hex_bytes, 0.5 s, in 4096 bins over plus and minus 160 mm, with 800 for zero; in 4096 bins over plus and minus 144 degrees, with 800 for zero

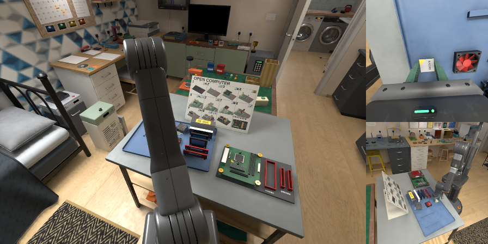R -73 719 575, 0 100 0, 28 0 96, 39. Base. Camera 744, 0 65 76, 100 0 0

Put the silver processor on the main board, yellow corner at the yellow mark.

7F17FD73C800800800BC9800800800
